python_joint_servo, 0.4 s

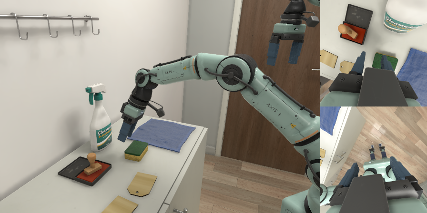R joints -62 22 -19 64 -12 104 41, 296 28 374, 0 0 -100, 0 -100 0, 94. L joints 13 35 -27 61 -16 57 25, 442 563 102, 6 36 -93, 79 -59 -17, 47. Torso joints 324. Camera -277 728 500, 86 -36 -36, -38 -93 2
right.servo_j([-1.080, 0.390, -0.333, 1.116, -0.202, 1.821, 0.708])
right.gripper.move(0.094)
left.servo_j([0.226, 0.615, -0.477, 1.065, -0.275, 0.992, 0.431])
left.gripper.move(0.047)
torso.move(0.324)

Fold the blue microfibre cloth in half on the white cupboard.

left.servo_j([0.044, 0.649, -0.478, 1.139, -0.325, 0.883, 0.585])
left.gripper.move(0.043)
